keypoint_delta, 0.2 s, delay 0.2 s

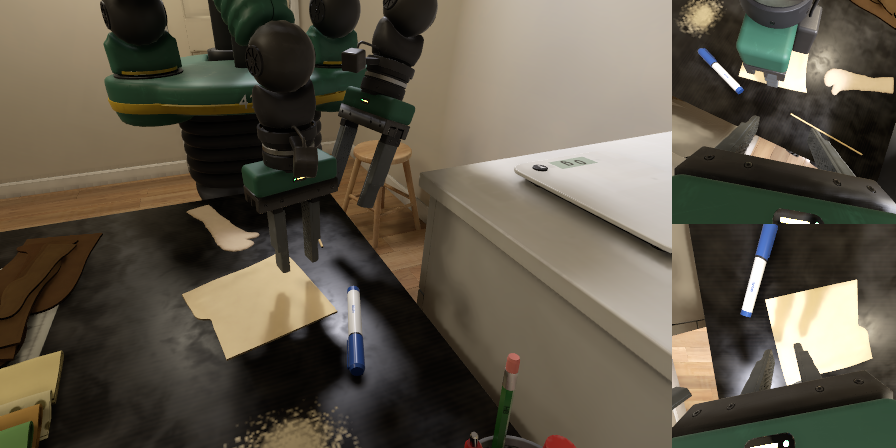R -59 317 448, 0 100 0, -84 0 -54, 34. L 18 257 543, -31 93 -20, -54 0 84, 80. Base. Camera 362, -1 51 86, 100 1 0

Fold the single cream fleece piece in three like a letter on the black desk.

R502504500 B500500500
